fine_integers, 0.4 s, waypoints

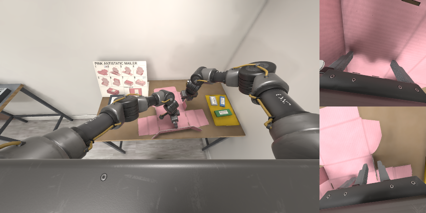R 620 -202 99, 21 3 -98, 16 -99 1, 28. L 483 -115 25, 3 -22 -97, 99 16 0, 109. Base. Head 0 57. Camera 120 0 778, 54 0 -84, 0 -100 0
61965,-20222,9920,-31030,-2486,-3259,2780,48266,-11489,2469,19175,22598,-2200,10897,0,0,0,11,10009

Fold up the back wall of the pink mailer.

62415,-20107,5438,-30925,-2690,-3196,2003,48529,-11595,771,19197,22588,-2194,10897,-23,1,-9,16,10005
